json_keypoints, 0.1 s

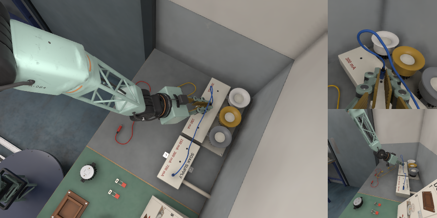R 824 -728 101, 59 -56 -58, -69 -72 0, 11. Base. Camera 443 -705 969, 30 13 -94, 51 -86 4
{"arm": {"points": [753.9, -660.0, 170.4, 834.8, -716.6, 100.5, 813.6, -738.7, 100.6]}, "base": [0.0, 0.0, 0.000]}

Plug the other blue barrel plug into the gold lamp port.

{"arm": {"points": [753.5, -660.4, 166.0, 831.9, -722.2, 98.7, 818.0, -736.6, 98.7]}, "base": [0.1, 0.0, 0.000]}
